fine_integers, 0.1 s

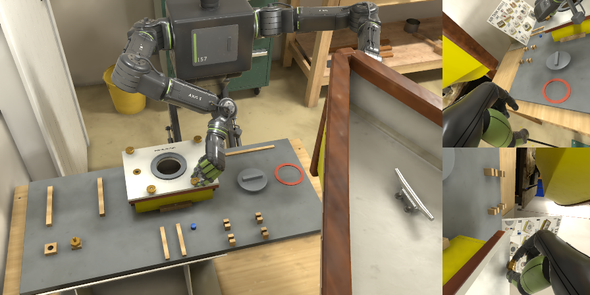R 537 -160 132, 19 -77 -61, 97 23 0, 7, tips 15 32 123, 16 63 125, 6 44 64, -10 42 57, -22 41 52. L 497 296 191, 1 0 -100, -68 73 -1, 22, tips 15 -21 124, 15 -73 125, 7 -43 74, -10 -40 66, -21 -39 60. Base. Camera 1373 -308 1095, -69 18 -70, 25 97 1
53730,-15971,13181,14444,18315,-7018,684,1514,3189,12331,1563,6344,12459,649,4402,6361,-1004,4155,5656,-2167,4108,5151,49736,29606,19056,-11545,29155,-84,2222,1529,-2088,12429,1491,-7314,12542,666,-4305,7431,-968,-4014,6607,-2102,-3938,5979,0,0,0

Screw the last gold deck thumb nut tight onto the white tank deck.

53826,-15953,13287,14606,18203,-7099,0,2133,7544,9799,2466,2011,9740,648,4444,6339,-1057,4200,5619,-2110,4053,5181,49730,29606,19068,-11542,29145,-70,2192,1500,-2024,12429,1491,-7277,12538,664,-4313,7449,-972,-4063,6547,-2080,-3940,5992,7,2,1
